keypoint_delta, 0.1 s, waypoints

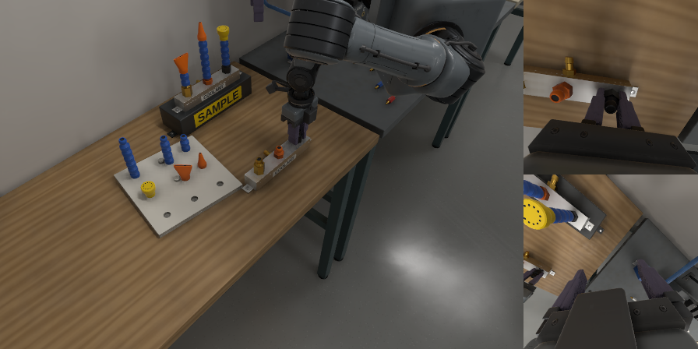R -20 547 1165, 0 100 0, -11 0 99, 94. L 94 754 824, 0 100 0, 69 0 72, 25. Base. Camera 804, -1 74 67, 100 1 0

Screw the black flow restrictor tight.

R500500501 L500500500501499479499499521 B500500500
